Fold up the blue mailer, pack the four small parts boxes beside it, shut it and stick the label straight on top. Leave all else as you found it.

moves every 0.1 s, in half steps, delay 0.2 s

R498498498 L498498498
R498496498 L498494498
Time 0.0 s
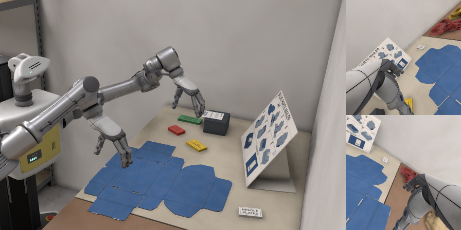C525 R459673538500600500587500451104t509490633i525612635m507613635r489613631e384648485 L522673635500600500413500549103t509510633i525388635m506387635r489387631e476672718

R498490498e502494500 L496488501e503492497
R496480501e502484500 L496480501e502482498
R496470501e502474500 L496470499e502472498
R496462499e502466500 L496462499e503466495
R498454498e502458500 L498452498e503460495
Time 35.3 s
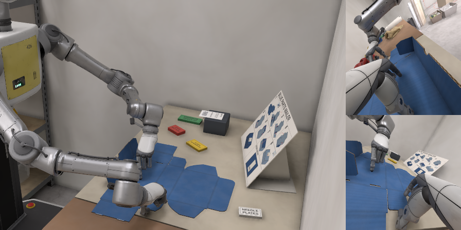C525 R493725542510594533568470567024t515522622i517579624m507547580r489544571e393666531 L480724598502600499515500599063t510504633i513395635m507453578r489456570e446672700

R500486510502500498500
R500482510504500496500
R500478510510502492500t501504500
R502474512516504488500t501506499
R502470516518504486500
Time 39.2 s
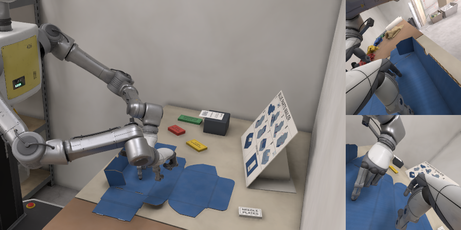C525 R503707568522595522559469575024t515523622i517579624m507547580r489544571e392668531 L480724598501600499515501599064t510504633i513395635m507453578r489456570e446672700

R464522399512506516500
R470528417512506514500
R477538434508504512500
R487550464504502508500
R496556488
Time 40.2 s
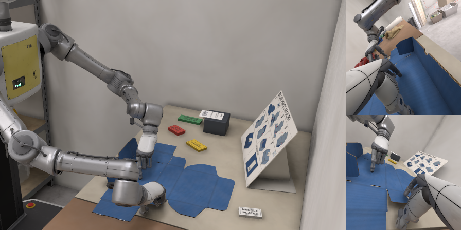C525 R493725541510594533567469567024t515523622i517579624m507547580r489544571e393666531 L480724598501600499515501599064t510504633i513395635m507453578r489456570e446672700

R502500512
R502496510
R502490510
R502486508502500498500
R502484508504502496500
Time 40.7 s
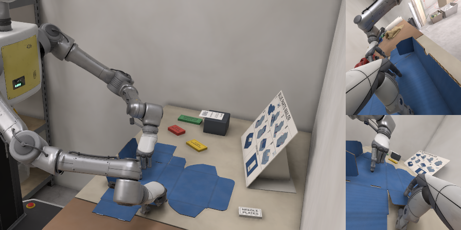C525 R494724544510594532567470567024t515523622i517579624m507547580r489544571e393666531 L480724598501600499515501599064t510504633i513395635m507453578r489456570e446672700

R500478506510502492500
R500474506516504488500
R502472508516504486500
R502474512514502488500
R504474516510502492500
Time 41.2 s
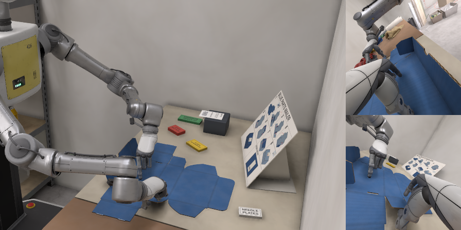C525 R494718546518590540566458563024t515522622i517579624m507547580r489544571e388670529 L480724598501600499515501599064t510504633i513395635m507453578r489456570e446672700

R506474522
R506480522500500500500e502494496
R506484526498498500500
R511492536492494496500
R513498548484488492500
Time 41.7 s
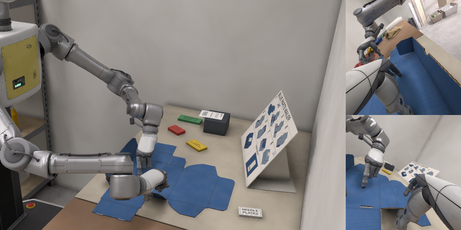C525 R496713550521587544565454561024t515522622i517579624m507547580r489544571e387670528 L480724598501600499515501599064t510504633i513395635m507453578r489456570e446672700

R517498556482488490500
R517496558484490492500
R519504556486494496500t500501501
R519514554484498498500
R519526550484500498500t500502500
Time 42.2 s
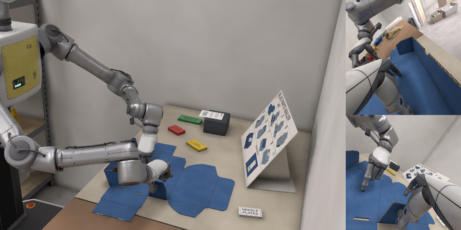C525 R500712564523591533556460572025t515522622i517579624m507547580r489544571e390671532 L480724598501600499515501599064t510504633i513395635m507453578r489456570e446672700

R517536544484500498500
R515544536488500500500
R511546528490500500500
R506530516t500501500
hold
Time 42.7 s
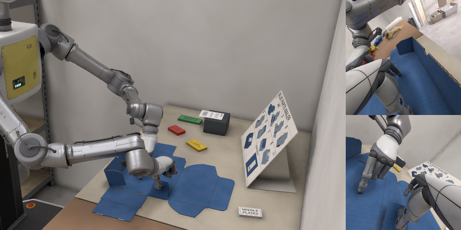C525 R504722574524595522556469577023t515523622i517579624m507547580r489544571e394673540 L480724598501600499515501599064t510504633i513395635m507453578r489456570e446672700

hold
R494480500498506504500
R488456498494510508500t500500501
R482442490492510508500e485480460
R474442488492508510500
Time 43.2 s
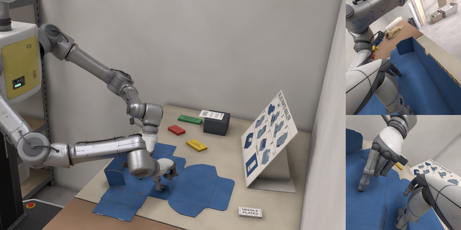C525 R503719574522596517559473576023t515524622i517579624m507547580r489544571e393672537 L480724598501600499515501599064t510504633i513395635m507453578r489456570e446672700

R462444483492504514500t500499500
R454444481492500516500
R448446477492498516500
R450450479494498514500
R468468485496498510500
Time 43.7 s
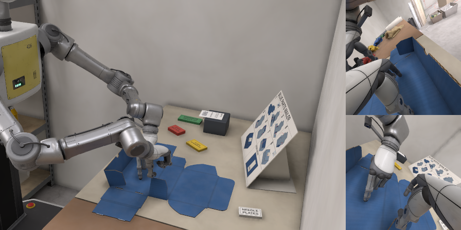C525 R494705570513599510564484575023t515523622i517579624m507547580r489544571e388666526 L480724598501600499515501599064t510504633i513395635m507453578r489456570e446672700

hold
hold
hold
hold
Rt500499501i500502502m500500501
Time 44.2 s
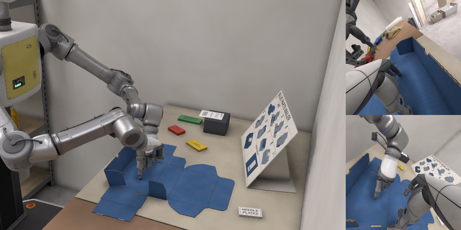C525 R488700568507599508564490576024t515523622i517579624m507547580r489544571e387663523 L480724598501600499515501599064t510504633i513395635m507453578r489456570e446672700

Rt498493506i501510508m499502514
Rt496482511i502522511m498512536
Rt495474510i506528508m499544550
R500500500t496475504i506521503m501556539
Ri506510500m502551518
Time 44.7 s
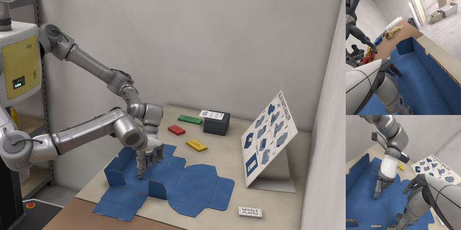C525 R488700568507599508564490576058t511506633i519601635m505559617r489544571e387663523 L480724598501600499515501599064t510504633i513395635m507453578r489456570e446672700

Ri504503500m502528503
Ri502501500m501512500
Rt500499500
R498502502t501504501i500498501m500499500 Lt501491501i503509501
R488510514498498502500t501507501i500494501m500494500 L500522504t501478501i503522501m500500499r500500499
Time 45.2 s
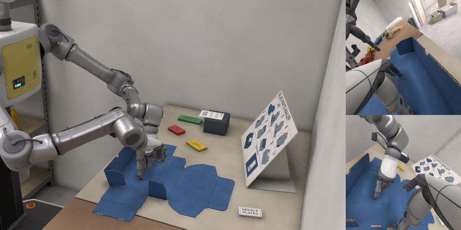C525 R488700568507599508564490576104t509490633i526612635m507612636r489544571e387663523 L480724598501600499515501599064t510504633i513395635m507453578r489456570e446672700

R477520530496496504500i500491501m500491500 L508514502502500502500t503462499i505537499m500500497r500500497
R471526539494494506500t501504500i500491500m500490500 L512506502500498502500t504448494i506551494
R471528539494494506500t501503500i500498500m500496500 L514498506500496502500t504455492i505545492m500500497r500500497
R475532534494496504500t501504500i500498499m500497500 L514468522498488504500t501475492i503524491m500500497r500500497
R479536530496496502500t500499500i500502500m499500500 L515426536494480506500t495529503i497476499m500500502r500500502
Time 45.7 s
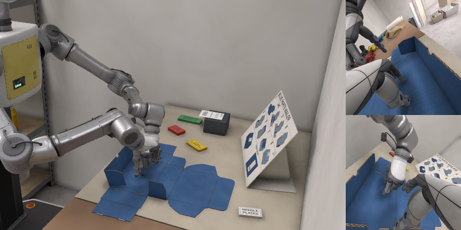C525 R483705574503600504562495578087t510498634i525601636m507601636r489544571e385666523 L482724598500600500513500599000t517460630i519441630m507453575r489456567e446671699

R482542522496498502500t500508501i500497500m500495500r500500499 L507412548492476506500t496523499i498481494r500500506
R490530514t500501500i501500500m500499500r500500501 L501442534494482504500t497519493i497479495
Rt500507500i501498500m500497499r500500499 L500478514t500506492i498487496m500500504r500500503
Rt500519499i500492500m500491499r500500498 Lt498509500i498484503
Rt500498500i501502500m500501500r500500501 Lt498511506i500485507
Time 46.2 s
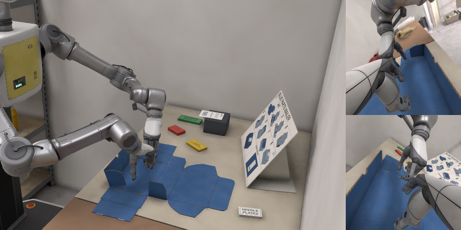C525 R480713578501600502561498579079t511503634i525600636m507599635r489544571e384670525 L484710606497600494498506600025t515479624i517421624m507453578r489456572e447669710

Rt499494499i501503499r500500501 L496498498t498507506i500483508
Ri501507499 Li500486505
Ri501505498 Lt500501501i501489503
R498498500500500500500i501506499 L498498500500500500500i501493501
Ri502506499 Li501496500
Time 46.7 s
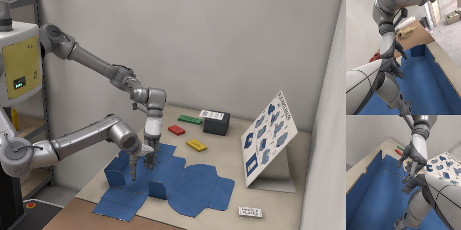C525 R480713578502600502561498579079t511503634i525597636m507600635r489544571e384670525 L485710606496600494498506600044t512489631i516403634m507453580r489456572e447669710

R498498502i502506499 Li501498499
Li500499498
Li500499498
Li500499498
R498502508 L498492504500498500500
R496510514498498500500 L498480512500494502500i500498499
R494526516496498502500i501501500 L494466526496484502500
